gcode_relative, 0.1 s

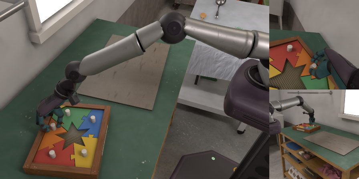R 652 476 882, -8 9 -99, 60 80 2, 23, tips 15 27 125, 24 65 126, 6 65 125, -10 41 62, -22 40 55. Base. Camera 133 796 1610, 36 -63 -69, -84 -53 5

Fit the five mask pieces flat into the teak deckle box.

G91 G1 X-0.2 Y-0.5 Z4.6 A0.0 B-0.2 C0.0 S28.7
M100 (index) 0.0 1.3 0.0
M100 (middle) 0.0 2.0 0.4
